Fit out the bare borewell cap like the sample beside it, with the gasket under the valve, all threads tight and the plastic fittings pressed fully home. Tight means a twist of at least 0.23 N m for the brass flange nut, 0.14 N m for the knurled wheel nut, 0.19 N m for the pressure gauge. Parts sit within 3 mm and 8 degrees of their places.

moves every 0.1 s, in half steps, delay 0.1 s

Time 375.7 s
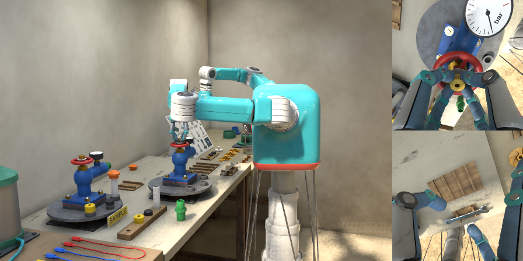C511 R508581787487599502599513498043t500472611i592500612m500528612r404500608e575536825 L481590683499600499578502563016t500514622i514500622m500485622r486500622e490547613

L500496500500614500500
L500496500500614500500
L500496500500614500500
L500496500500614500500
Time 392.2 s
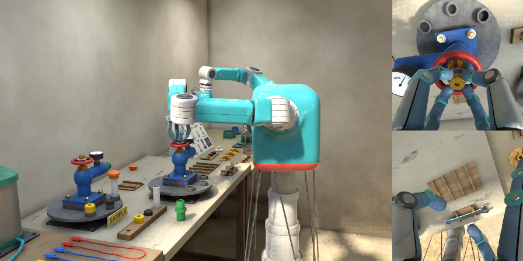C511 R507581787487599502599513498043t500472611i592500612m500528612r404500608e575536824 L481590683500600501529501404021t500517623i518500622m500482623r483500623e490548612

L502498500500402500500m500499500
L502498500500390502500t500502500m500499500r498500500
L502498500500390502500m500499500r497500500
L502498500500388500500t500502500i501500500
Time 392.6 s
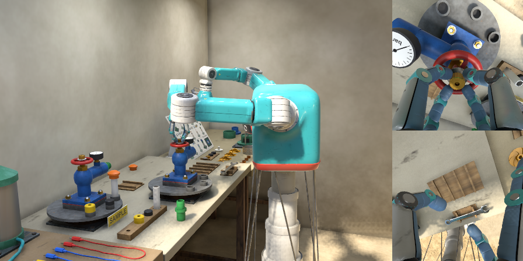C511 R507581787487599502599513498043t500472611i592500612m500528612r404500608e575537824 L481590683499600501585501447025t500519623i519500622m500481623r482500623e490547612

L502498501500388500500m500499500
L502498501500388500500i501500500
L502496500500390502500i501500500
L502496500500390502500i501500500
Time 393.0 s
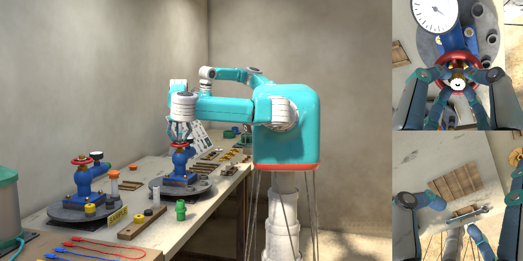C511 R507581787487599502599513498043t500472611i592500612m500528612r404500608e575537824 L481591683499600499596502526027t500521623i520500622m500480623r479500623e490546613

L502496500502388501500i501500500e499504504
L502498500502388500500i501500500
L502498500500390500500i500500501
L502498500500390500500
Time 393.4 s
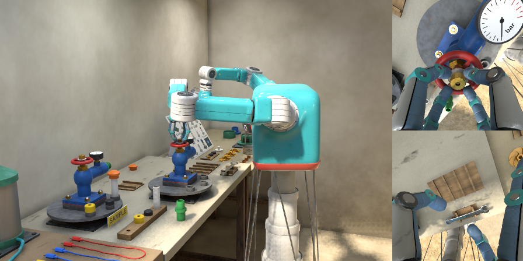C511 R507581787487599502599513498043t500472611i592500612m500528612r404500608e575536825 L481590683499600499546502589027t500521623i521500622m500480623r479500623e490546613

L502498501500388502500
L500498500500388502500
L500496500500388500500
L502496500500388500500
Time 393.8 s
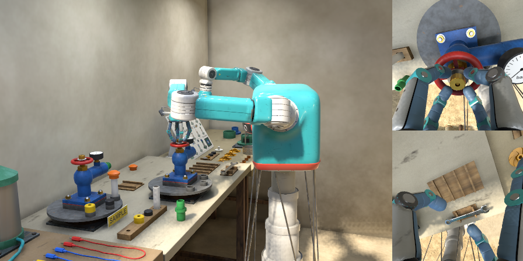C511 R507581787487599502599513498043t500472611i592500612m500528612r404500608e575536825 L481590683500600498466502594027t500521623i521500623m500480623r479500623e490545613

L502498500500388500500
L502498500500390502500
L502496500500390502500
L502496500500388500500
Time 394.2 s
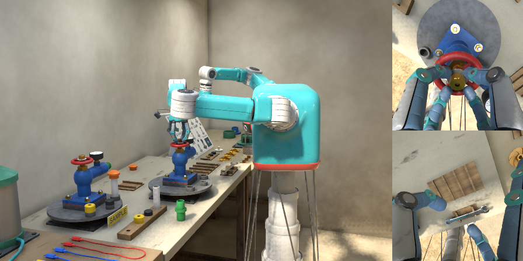C511 R507581787487599502599513498043t500472611i592500612m500528612r404500608e575536825 L481590683500600498408501539027t500521623i521500623m500480623r479500623e490544613

L500498500500388500500
L500498500500388500500
L502498500500390502500
L504496499500388502500
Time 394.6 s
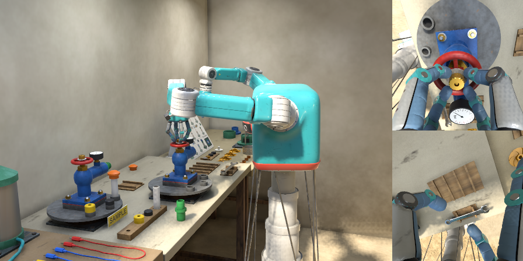C511 R507581787487599502599513498043t500472611i592500612m500528612r404500608e575536825 L481590683501600499409501459027t500521623i521500623m500480623r479500623e490543613

L502496500500388500500
L501498498500388500500
L501498498500414500500
L502496500500456500500
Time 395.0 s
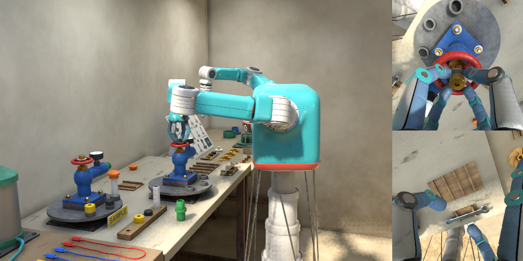C511 R507581787487599502599513498043t500472611i592500612m500528612r404500608e575536825 L481591683501600500467500406027t500521623i521500623m500480623r479500623e490541612

hold
hold
hold
Lt500496500i495500500m500504500r504500500
L502498500500502500500
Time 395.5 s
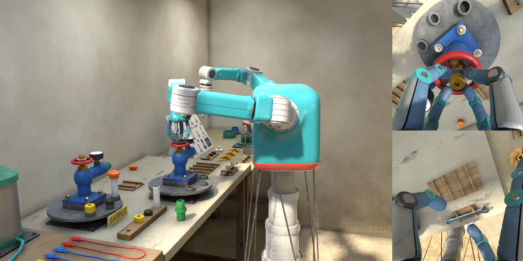C511 R507581787487599502599513498043t500472611i592500612m500528612r404500608e575536825 L481590683501600500477500403027t500521623i520500623m500480623r479500623e490540612

Lt500496500i494500499r504500500
L502498500500508500500t500499500i498500499m500501500r501500500
L502498500500546500500t500496498i492500496m500506497r507500497
L500498500500586500500t500491496i485500492m500514493r514500493
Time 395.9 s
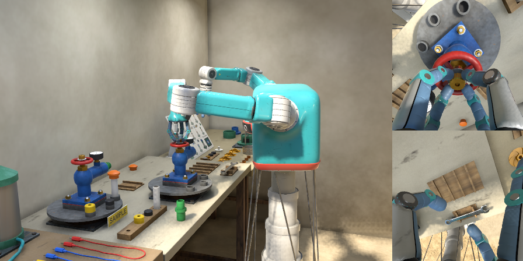C511 R507581787487599502599513498043t500472611i592500612m500528612r404500608e575536825 L481590683501600500471500404020t500517623i516500623m500483623r483500623e490540612

L500496500500606500500t500492496i486500493m500513493r513500493
L502496500500610500500t500492496i485500492m500514493r513500493
L502496500500612500500t500491495i484500491m500515492r514500492
L502496500500612500500
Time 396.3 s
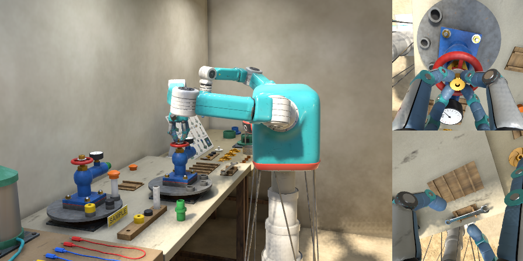C511 R507581787487599502599513498043t500472611i592500612m500528612r404500608e575536825 L481591683501600499412501452017t500515622i515500622m500485622r485500622e490542612

L502496500500612500500
L502496500500610500500
L502496500500612500500
L502496500500612500500
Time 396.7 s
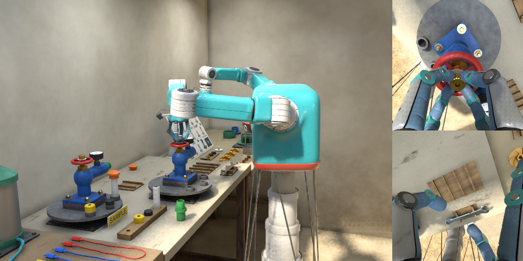C511 R507581787487599502599513498043t500472611i592500612m500528612r404500608e575536825 L481591683501600498405501532017t500515622i514500622m500485622r485500622e490544613

L502496500500612500500
L502496500500612500500
L502496500500612498500
L502496500500612498500
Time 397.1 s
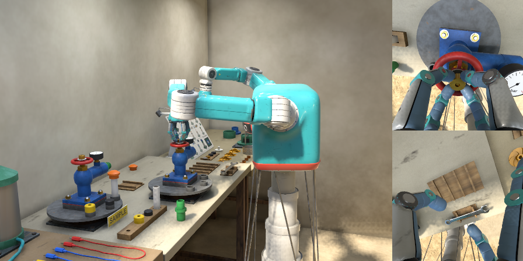C511 R507581787487599502599513498043t500472611i592500612m500528612r404500608e575536825 L481591683500600498460502591017t500515622i514500622m500485622r485500622e490545613

L502496500500612500500
L502496500500612500500
L502496500500612500500
L502496500500612500500
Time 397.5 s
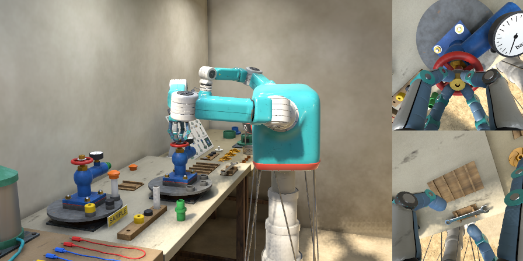C511 R507581787487599502599513498043t500472611i592500612m500528612r404500608e575536825 L481591683499600498540502592017t500515622i514500622m500485622r485500622e490546613

L501496498500610500500
L501496498500610500500
L501496498500610500500
L501496498500612500500t500490495i483500491m500516492r515500492
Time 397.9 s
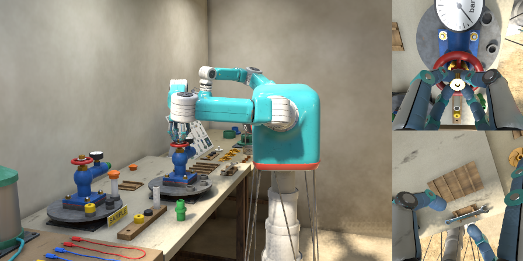C511 R507581787487599502599513498043t500472611i592500612m500528612r404500608e575536825 L481591683498600500594502533017t500515622i514500622m500485622r485500622e490547612

L501496498500612500500t500489494i481500489m500517490r517500491
L501496498498612500500t500487493i479500488m500520489r519500489
L500496498498612500500i478500487m500521488r520500489
L500496500500610500500
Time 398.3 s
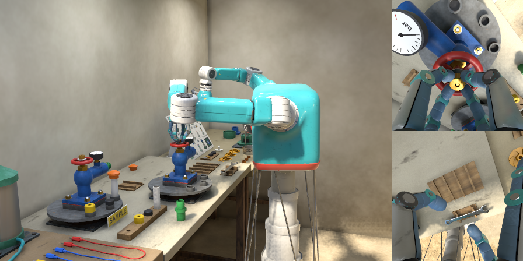C511 R507581787487599502599513498043t500472611i592500612m500528612r404500608e575536825 L481591683499600500588501453016t500514622i514500622m500485622r485500622e490548612

L500496498500610500500
L500496498500604500500
L500496500500566500500
hold
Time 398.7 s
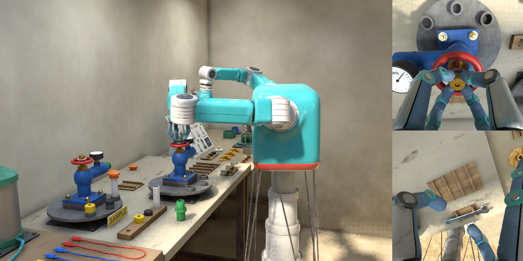C511 R508581787487599502599513498043t500472611i592500612m500528612r404500608e575536825 L481591683500600501531501405016t500515622i514500622m500485622r486500622e490549612

L502496500498504500500
hold
hold
Lt500490495i483500491m501516492r515500492
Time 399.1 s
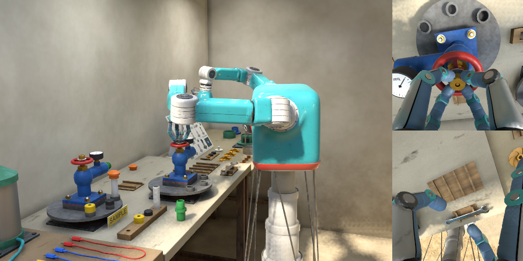C511 R507581787487599502599513498043t500472611i592500612m500528612r404500608e575536825 L481591683500600500527500404016t500515622i514500622m500485622r485500622e490548612

Lt500497498i494500497m500506497r505500497
Lt500501500i501500500m500499500r499500500
L500496500500492500500t500502500i502500500m500498500r498500500
L502496500500452500500t500502500i502500500m500498500r498500500
L502496500500408502500
L502498500500388502500
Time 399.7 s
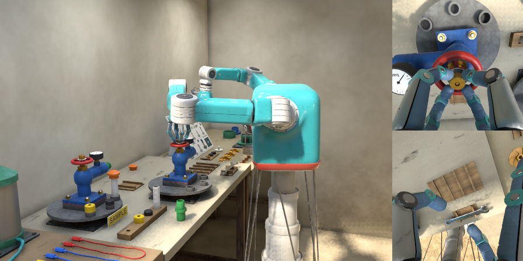C511 R507581787487599502599513498043t500472611i592500612m500528612r404500608e575536825 L481591683500600500541500409021t500517622i517500623m500483622r483500622e490548612

L502498500502384500500
L502498500502384500500
L502498500500384500500
L502498500500382500500
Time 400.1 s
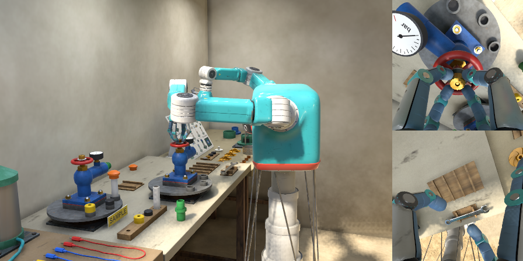C511 R507581787487599502599513498043t500472611i592500612m500528612r404500608e575536825 L481591683499600500595501469022t500518622i518500623m500482622r482500622e490547612

L502496500500382502500
L502496500500382502500e500502506
L502498500500384500500i501500500r499500500
L502498500500382500500
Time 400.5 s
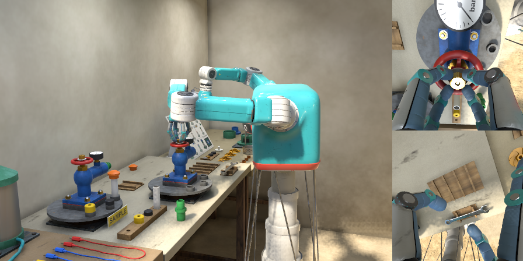C511 R507581787487599502599513498043t500472611i592500612m500528612r404500608e575536824 L481590683498600499585502553022t500518622i518500623m500482622r482500622e490546613

L502496500500384502500
L502498501500382502500m500499500
L500498500500384500500
L500496500500384500500t500501500i501500500m500498500r499500500
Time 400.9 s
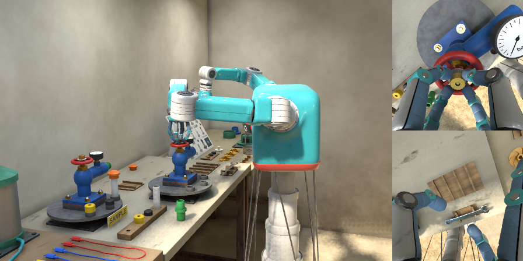C511 R507581787487599502599513498043t500472611i592500612m500528612r404500608e575537824 L481591683499600498515502599022t500518622i518500623m500482622r482500622e490546613

L502496500500384502500t500502501
L502498500500382502500i502500501m500498501r498500501
L502498500500382500500t500502501
L500498500500384500500
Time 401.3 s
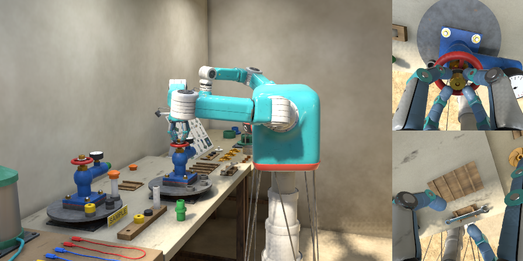C511 R507581787487599502599513498043t500472611i592500612m500528612r404500608e575537824 L481591683500600498434502575025t500519623i519500623m500480622r481500622e490545613

L500496500500384502500i501500500
L502496500500382502500
L504498499500390500500
L502498500500432500500
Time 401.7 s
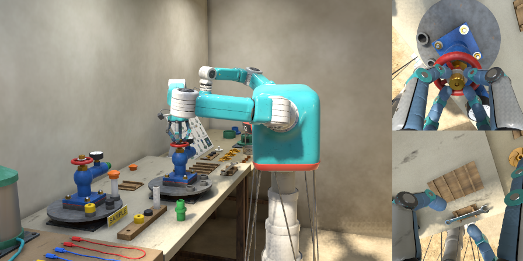C511 R507581787487599502599513498043t500472611i592500612m500528612r404500608e575537824 L481590683501600499400501499028t500520623i520500623m500479623r480500623e490543613

L502498500500476500500
hold
L502498500500500500500
Lt500496500i496500500m500505500r504500500
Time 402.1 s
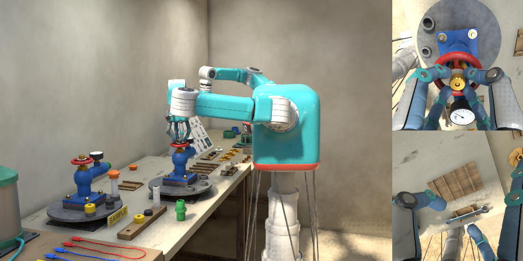C511 R507581787487599502599513498043t500472611i592500612m500528612r404500608e575537824 L481591683501600499405501468028t500520623i521500623m500479623r480500623e490543612

Lt500495500i495500500r505500500
Lt500495500i495500500m500505500r505500500
Lt500495500i495500500m500506500r505500500
L502496500500508500500t500499500i494500500m500501500r506500500
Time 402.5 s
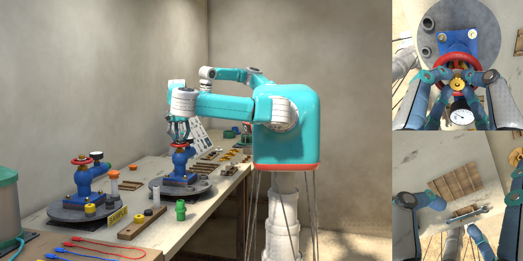C511 R507581787487599502599513498043t500472611i592500612m500528612r404500608e575537824 L481591683501600499405501468020t500516623i517500623m500483624r483500623e490543612

L502496500500546500500t500495497i492500496m500509496r508500496
L502498500500588500500t500485491i479500487m500522486r521500487
L502498500500610500500t500477485i469500476m500533476r532500475
L502496500500614500500t500477484i467500474m500534474r533500473
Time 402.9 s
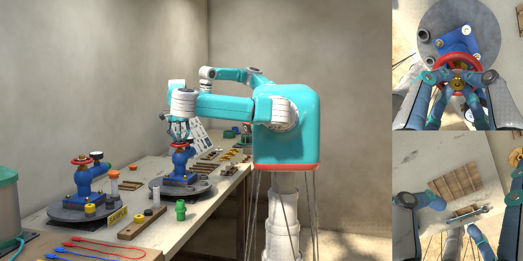C511 R507581787487599502599513498043t500472611i592500612m500528612r404500608e575537824 L481591683501600499401501511016t500514622i515500623m500485623r485500623e490543613

L502496500500614500500r533500474
L502496500500616500500i468500475r532500475
L502496500500616500500t500478485
L502496500500614500500
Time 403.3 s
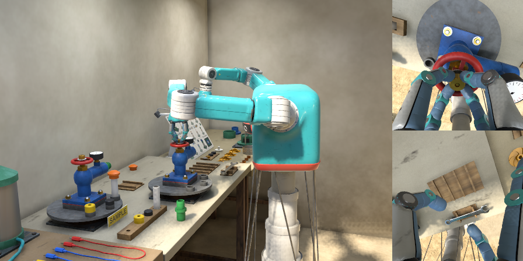C511 R507581787487599502599513498043t500472611i592500612m500528612r404500608e575537824 L481591683500600498443502582015t500513622i514500623m500485623r486500623e490545613

L501496498500614500500
L501496498500614500500
L501496498500614500500
L501496498500616500500
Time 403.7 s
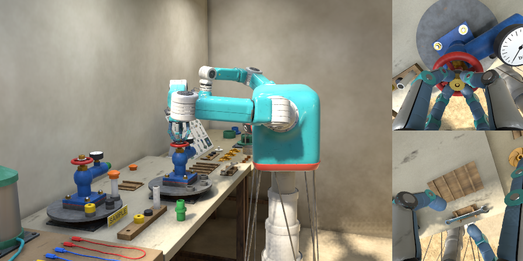C511 R507581787487599502599513498043t500472611i592500612m500528612r404500608e575537824 L481591683499600498524502597015t500514622i514500623m500486623r486500623e490546613

L501494498500614500500
L501494498500614500500
L501496498500616500500
L500496498500616500500
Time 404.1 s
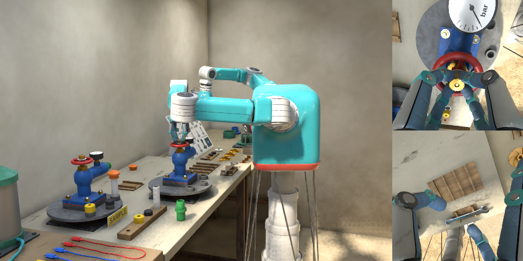C511 R507581787487599502599513498043t500472611i592500612m500528612r404500608e575537824 L481591683498600500588502547014t500513622i514500623m500485623r486500623e490547613

L500496498498616500500
L500496500500608500500
L500496500500570500500
hold
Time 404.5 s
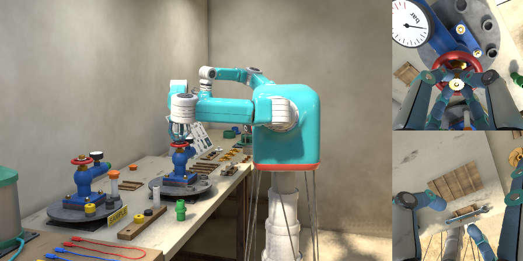C511 R508581787487599502599513498043t500472611i592500612m500528612r404500608e575537824 L481591683498600500596502471015t500514622i515500623m500485623r487500622e490548612

L500496502500506500500t500478486r529500478
hold
L503496503
Lt500483490i472500482m500525483r522500486
Lt500494497i489500495m500510495r508500496
Lt500501500i501500500m500499500r499500500
Lt500502500i502500500m500498500r498500500
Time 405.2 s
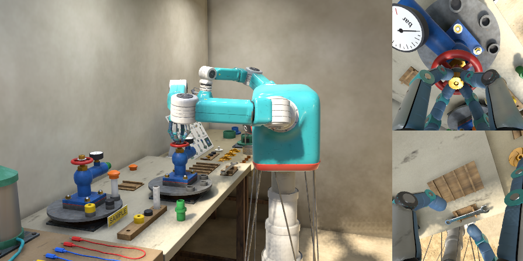C511 R507581787487599502599513498043t500472611i592500612m500528612r404500608e575537824 L481591683499600500594501466016t500515622i517500623m500486623r488500622e490548612

Lt500503500i503500500m500497500r497500500
Lt500503499i504500499m500497499r497500499
Lt500506500i504500500m500494500r493500500
Lt500504501r492500501
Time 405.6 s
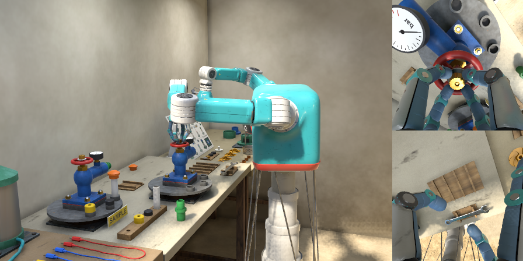C511 R507581787487599502599513498043t500472611i592500612m500528612r404500608e575537824 L481591683499600501594501466023t500518622i520500623m500482623r484500622e490548612

Lt500503501r494500501
Lr497500501
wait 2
L502494500
L502482500
